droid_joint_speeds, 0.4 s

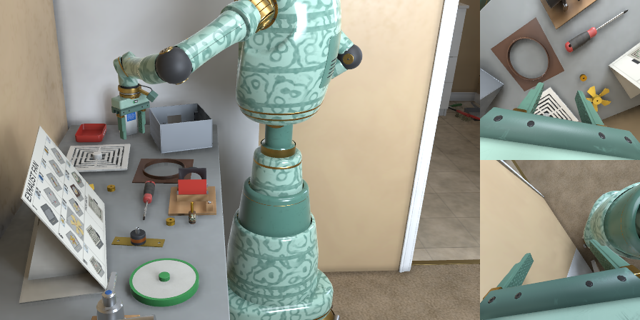R joints -49 1 -2 123 133 108 151, 12 -276 799, -29 -20 -94, -1 98 -21, 110. L joints 48 65 -66 108 95 -94 47, 386 346 953, 1 -1 -100, 38 92 0, 62. Torso joints 449. Base. Camera -426 1743 1579, 28 -87 -41, -95 -32 2

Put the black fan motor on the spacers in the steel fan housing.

[0.00, 0.00, 0.00, 0.00, 0.00, 0.00, 0.00, 0.00, -0.33, 0.37, 0.08, -0.32, -0.05, 0.60, -1.09, 0.44, 0.000, 0.000, 0.000, 0.000]
